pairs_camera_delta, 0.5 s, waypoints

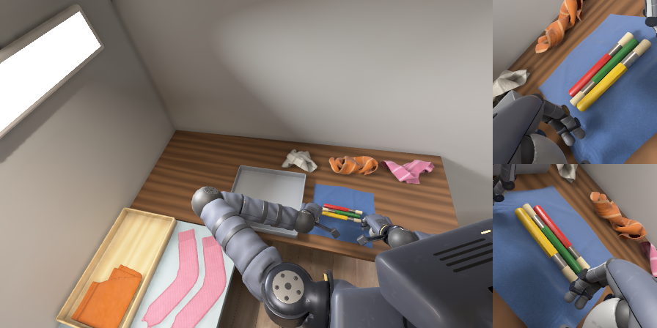R 462 263 922, 14 62 77, -2 -78 62, 26, tips 15 27 124, 24 67 125, 6 67 125, -10 40 66, -21 39 60. L 270 235 978, 13 62 78, -48 73 -49, 25, tips 15 -27 124, 24 -67 125, 6 -67 125, -10 -40 66, -21 -39 59. Base. Camera 972, -14 -61 -78

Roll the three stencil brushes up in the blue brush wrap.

R: position x=+1 y=+9 z=-1 rotation rx=+0.5 ry=+0.0 rz=-0.1 grip=+14 thumb thumb_x=+0 thumb_y=-7 thumb_z=+0 index index_x=+0 index_y=+7 index_z=+0 middle middle_x=+0 middle_y=+7 middle_z=+0 ring ring_x=+0 ring_y=+0 ring_z=+0 little little_x=+0 little_y=+0 little_z=+0 | L: position x=-2 y=+8 z=+0 rotation rx=+0.5 ry=+0.0 rz=-0.1 grip=+14 thumb thumb_x=+0 thumb_y=+7 thumb_z=+0 index index_x=+0 index_y=-7 index_z=+0 middle middle_x=+0 middle_y=-7 middle_z=+0 ring ring_x=+0 ring_y=+0 ring_z=+0 little little_x=+1 little_y=+0 little_z=+0 | base forward=+0 left=+0 turn_left=+0.0
